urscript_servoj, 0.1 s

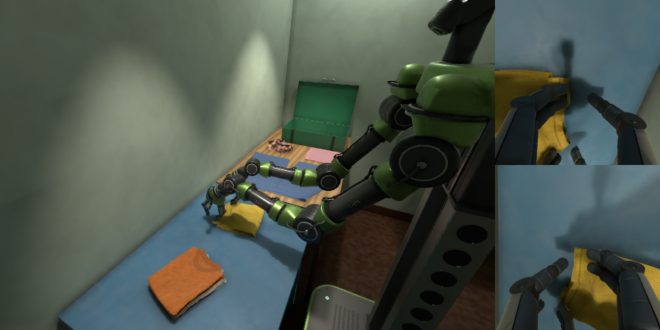R joints -16 29 70 11 -46 164, 731 -21 42, 22 8 -97, -86 -45 -23, 27, tips 0 -22 146, 12 21 146, -12 21 147. L joints -12 28 72 -14 -49 -162, 741 110 42, 21 0 -98, 98 3 21, 28, tips 0 24 146, 12 -22 146, -12 -22 147. Torso joints 579. Base. Camera 246 808 742, 37 -81 -46, -90 -43 2
servoj([-0.2735, 0.5035, 1.2190, 0.1904, -0.8043, 2.8634]) # right
rq_move(201) # right
set_thumb([0.000, -0.022, 0.146]) # right
set_index([0.012, 0.021, 0.146]) # right
set_middle([-0.012, 0.021, 0.147]) # right
servoj([-0.2065, 0.4863, 1.2520, -0.2442, -0.8504, -2.8279]) # left
rq_move(198) # left
set_thumb([0.000, 0.024, 0.146]) # left
set_index([0.012, -0.022, 0.146]) # left
set_middle([-0.012, -0.022, 0.147]) # left
set_torso([0.579])
set_base([0.000, 0.000, 0.0000])

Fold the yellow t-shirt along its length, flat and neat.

servoj([-0.2698, 0.5211, 1.1816, 0.1946, -0.7745, 2.8575]) # right
set_thumb([0.000, -0.023, 0.145]) # right
set_index([0.012, 0.022, 0.146]) # right
set_middle([-0.012, 0.022, 0.147]) # right
servoj([-0.2041, 0.4955, 1.2304, -0.2505, -0.8258, -2.8244]) # left
set_index([0.012, -0.023, 0.147]) # left
